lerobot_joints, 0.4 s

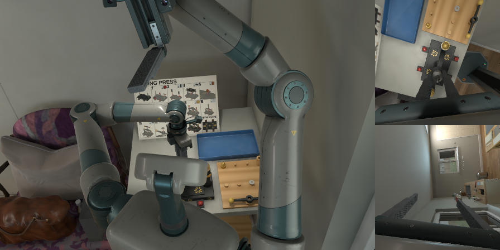R joints 144 -9 -47 63 51 86 53, -2 -6 1904, -93 -35 9, 0 -25 -97, 128. L joints 89 55 -88 123 -89 92 -145, 504 277 1046, 0 0 -100, -54 -84 0, 31. Torso joints 783. Base. Camera -316 -307 2119, 63 41 -66, 49 -87 -7
{"right_j1.pos": 143.6, "right_j2.pos": -8.5, "right_j3.pos": -47.2, "right_j4.pos": 63.4, "right_j5.pos": 50.9, "right_j6.pos": 86.3, "right_j7.pos": 53.0, "right_grip.pos": 100, "left_j1.pos": 89.3, "left_j2.pos": 55.4, "left_j3.pos": -87.7, "left_j4.pos": 122.7, "left_j5.pos": -89.5, "left_j6.pos": 91.7, "left_j7.pos": -145.2, "left_grip.pos": 24, "t1.pos": 783.1, "forward.pos": 0.0, "left.pos": 0.0, "turn_left.pos": 0.0}

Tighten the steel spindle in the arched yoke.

{"right_j1.pos": 143.6, "right_j2.pos": -8.6, "right_j3.pos": -47.2, "right_j4.pos": 63.4, "right_j5.pos": 50.9, "right_j6.pos": 86.3, "right_j7.pos": 53.0, "right_grip.pos": 100, "left_j1.pos": 89.0, "left_j2.pos": 55.5, "left_j3.pos": -87.3, "left_j4.pos": 122.8, "left_j5.pos": -89.5, "left_j6.pos": 91.9, "left_j7.pos": -160.7, "left_grip.pos": 0, "t1.pos": 783.2, "forward.pos": 0.2, "left.pos": -0.1, "turn_left.pos": 0.0}
